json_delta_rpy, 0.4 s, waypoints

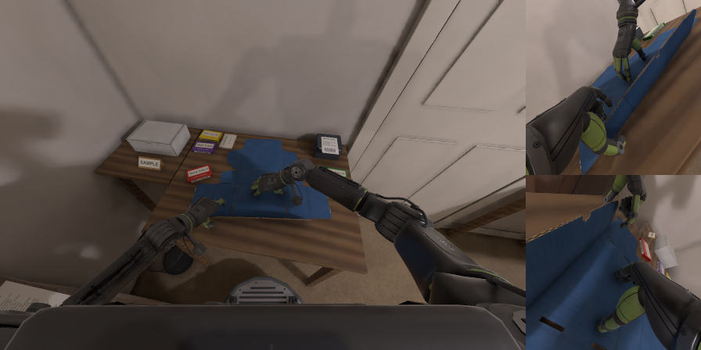R 486 -21 774, 19 1 -98, 0 100 1, 95, tips 12 -9 124, 18 102 125, 3 101 125, -12 102 122, -28 99 105. L 385 170 798, 30 -17 -94, -80 49 -34, 42, tips 15 -7 119, 15 -86 120, 6 -44 74, -10 -40 66, -22 -39 60. Base. Head 0 52. Camera 94 1 1412, 62 0 -79, 0 -100 0

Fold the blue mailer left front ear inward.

{"right": {"position": {"x": -4.8, "y": -3.4, "z": -14.6}, "rotation": {"roll": -0.8, "pitch": 1.0, "yaw": 0.5}, "grip": 0.96, "thumb": {"thumb_x": 3.5, "thumb_y": 2.1, "thumb_z": 0.8}, "index": {"index_x": 2.8, "index_y": -1.1, "index_z": 0.8}, "middle": {"middle_x": 1.1, "middle_y": -0.7, "middle_z": 0.6}, "ring": {"ring_x": 0.0, "ring_y": -0.2, "ring_z": 0.0}, "little": {"little_x": -0.3, "little_y": 1.3, "little_z": -0.8}}, "left": {"position": {"x": 48.1, "y": 0.9, "z": 2.3}, "rotation": {"roll": 0.0, "pitch": 0.0, "yaw": -0.9}, "grip": 0.45, "thumb": {"thumb_x": -0.1, "thumb_y": 0.1, "thumb_z": 0.0}, "middle": {"middle_x": 0.0, "middle_y": 0.0, "middle_z": -0.1}, "ring": {"ring_x": 0.0, "ring_y": 0.0, "ring_z": -0.8}, "little": {"little_x": 0.2, "little_y": 0.0, "little_z": 0.1}}, "base": {"forward": 0.0, "left": -0.1, "turn_left": 0.0}}
